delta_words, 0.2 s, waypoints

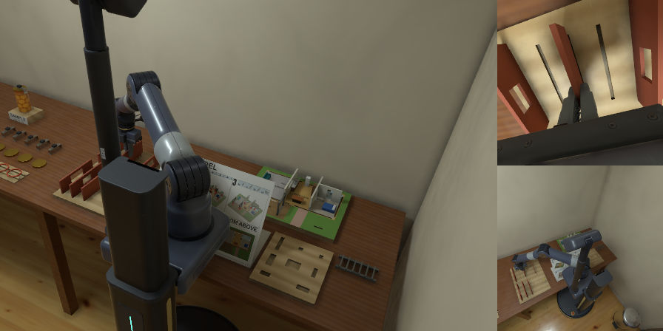R -427 1005 1462, 0 100 0, 91 0 -41, 5. Base. Camera 1062, 5 57 82, 100 -8 0

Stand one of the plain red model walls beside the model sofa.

R right 5 up 39 near 2 tipaway 0 close 5 B500500500
